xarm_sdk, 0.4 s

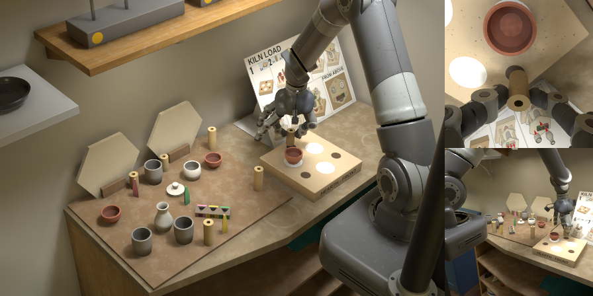R 582 -251 101, 13 -13 -98, 77 64 1, 20, tips 0 -23 175, 30 97 176, 0 20 177, -30 95 176. Base. Camera -350 920 1163, 58 -55 -60, -69 -73 1
arm.set_servo_cartesian([582.1, -250.7, 101.5, 179.3, 10.6, 129.5])
arm.set_gripper_position(112)
arm.move_thumb(0.0, -23.0, 175.4)
arm.move_index(30.3, 96.8, 175.9)
arm.move_middle(0.0, 20.2, 177.3)
arm.move_ring(-30.3, 95.4, 175.8)
base.move(0.0, 0.0, 0.0)

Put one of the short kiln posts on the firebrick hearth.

arm.set_servo_cartesian([581.0, -255.6, 86.3, 179.4, 10.9, 129.3])
arm.set_gripper_position(106)
arm.move_thumb(0.0, -24.1, 175.4)
arm.move_index(30.3, 96.5, 176.1)
arm.move_middle(0.0, 21.4, 177.4)
arm.move_ring(-30.3, 95.0, 176.0)
base.move(-0.2, 0.0, 0.0)
